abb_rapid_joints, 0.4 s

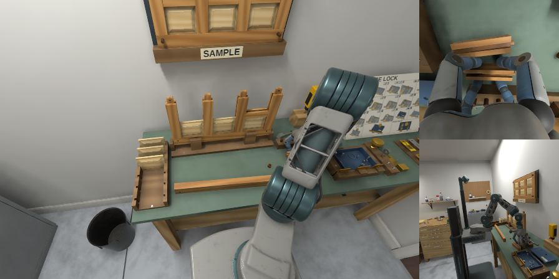R joints 33 8 23 115 3 40 -87, 467 -331 -26, 0 -5 -100, 71 70 -3, 49, tips 0 -34 158, 34 0 157, 0 34 158, -34 0 157. Torso joints 556. Base. Head -9 49. Camera 18 151 655, 65 -10 -75, -15 -99 0
MoveAbsJ [32.5,7.6,22.8,115.5,2.8,40.0,-86.7], vmax, fine, tool0;
g_MoveTo 49.4;
Set_thumb [0.0,-34.2,157.9];
Set_index [34.3,0.0,157.5];
Set_middle [0.0,34.2,157.7];
Set_ring [-33.8,0.0,157.4];
Set_torso [555.7];
Set_base [0.0,0.0,0.0];
Set_head [-8.6,48.6];

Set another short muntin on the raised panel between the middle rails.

MoveAbsJ [32.5,7.6,22.8,115.5,2.8,39.8,-86.7], vmax, fine, tool0;
g_MoveTo 36.2;
Set_thumb [0.0,-28.2,157.9];
Set_index [27.5,0.0,157.5];
Set_middle [0.0,26.5,157.7];
Set_ring [-28.8,0.0,157.4];
